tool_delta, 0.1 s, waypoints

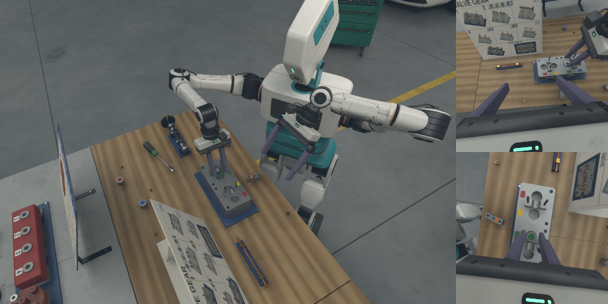R -77 916 743, 12 96 -23, -88 -1 -48, 37. L 127 766 648, -49 82 -29, -51 0 86, 128. Base. Camera 1025, -4 73 68, 100 5 0

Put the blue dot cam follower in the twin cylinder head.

R508499474500500501500 L499499499499500501500
